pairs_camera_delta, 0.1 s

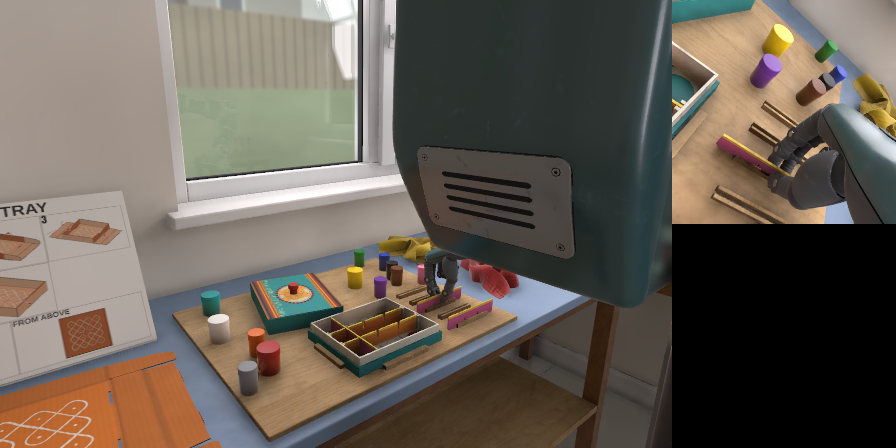R 220 150 916, 0 96 27, -58 -22 78, 2, tips 15 37 125, 24 54 126, 7 54 126, -10 40 66, -21 39 60. Base. Camera 422, -1 -97 -26

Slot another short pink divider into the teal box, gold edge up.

position x=+0 y=+0 z=+0 grip=-2 thumb thumb_x=+0 thumb_y=+6 thumb_z=+0 index index_x=+0 index_y=-4 index_z=+0 middle middle_x=+0 middle_y=-4 middle_z=+0 ring ring_x=+0 ring_y=+0 ring_z=+0 little little_x=+0 little_y=+0 little_z=+0
